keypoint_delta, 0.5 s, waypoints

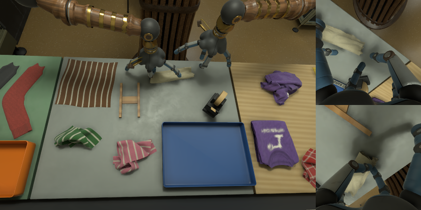R 26 768 490, 9 99 -5, 17 4 98, 0, tips 0 3 169, 139 0 161, -1 20 179, -140 0 160. L 276 700 538, -8 100 0, 17 2 99, 27, tips 0 19 179, 140 0 161, 0 -27 179, -140 0 161. Base. Camera 800, 6 93 37, 100 -7 0

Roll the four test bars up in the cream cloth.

R500502501498500491501501507t500489503i501500499m501501499r500499500 L500500500501500505499500496t500500500i500500500m500500500r500500500 B500500500
